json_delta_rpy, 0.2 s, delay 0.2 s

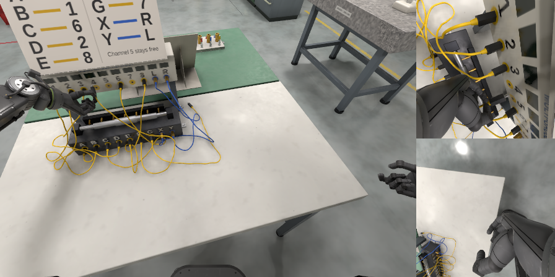R 359 -439 235, 36 92 -16, 1 -17 -98, 23, tips 14 15 90, 14 64 92, 6 37 63, -8 34 55, -18 33 50. L 656 385 221, 64 -76 -14, -4 -21 98, 0, tips 13 -31 91, 16 -43 92, 6 -38 52, -8 -36 47, -19 -36 42. Base. Head 0 53. Camera 128 0 673, 61 0 -80, 0 -100 0

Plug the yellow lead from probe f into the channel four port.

{"right": {"grip": 0.29}, "left": {"rotation": {"roll": 0.1, "pitch": 0.2, "yaw": 0.1}, "thumb": {"thumb_x": -0.5, "thumb_y": 4.9, "thumb_z": 2.6}, "index": {"index_x": -1.0, "index_y": -4.1, "index_z": 3.1}}}
